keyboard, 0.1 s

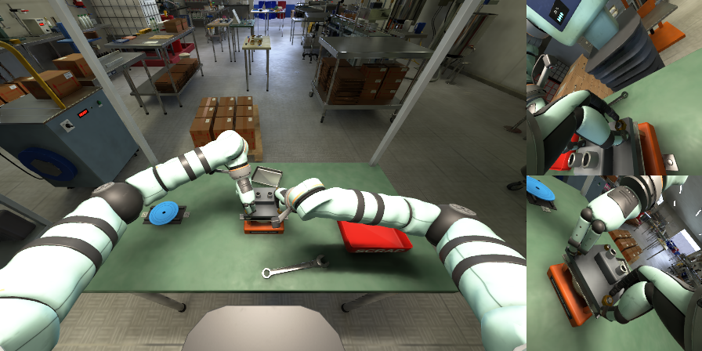R 55 477 301, 0 100 -1, -33 0 94, 12, tips 13 22 105, 13 57 105, 6 36 62. L -51 477 302, 1 100 0, -48 1 88, 11, tips 13 -22 104, 13 -57 105, 6 -36 61. Base. Head 0 42. Camera 599, 0 73 69, 100 0 0

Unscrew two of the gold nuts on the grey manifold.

R> f1 e9 L> e8
